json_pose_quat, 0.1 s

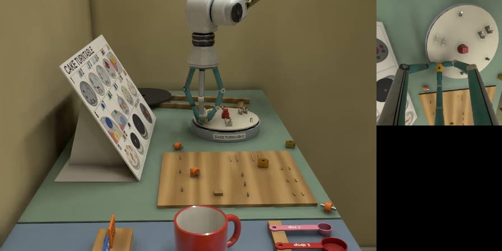R 433 -492 53, 0 0 -100, -50 87 0, 18, tips 0 -15 199, 14 7 199, -13 9 199. Base. Camera 910 558 459, -36 -87 -35, -92 38 -1
{"arm": {"position": [0.433, -0.492, 0.053], "rotation": [0.002, -0.258, 0.966, 0.002], "gripper": 0.018, "thumb": [0.000, -0.015, 0.199], "index": [0.014, 0.007, 0.199], "middle": [-0.013, 0.009, 0.199]}, "base": [0.000, 0.000, 0.000]}

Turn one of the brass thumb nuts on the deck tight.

{"arm": {"position": [0.433, -0.492, 0.054], "rotation": [0.002, 0.057, 0.998, 0.002], "gripper": 0.003, "thumb": [0.000, 0.004, 0.191], "index": [-0.011, -0.004, 0.188], "middle": [0.010, -0.007, 0.188]}}
